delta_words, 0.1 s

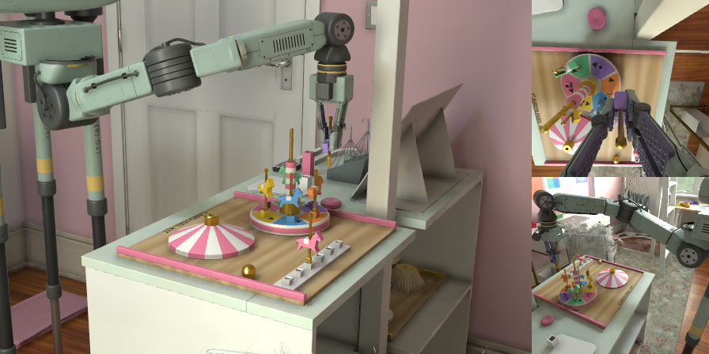R 147 391 1616, 1 100 -1, 88 -1 -48, 13. Base. Camera 1364, 0 28 96, 100 -1 0

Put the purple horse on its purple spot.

R left 7 down 10 away 34 ccw 19 close 13 B500500500
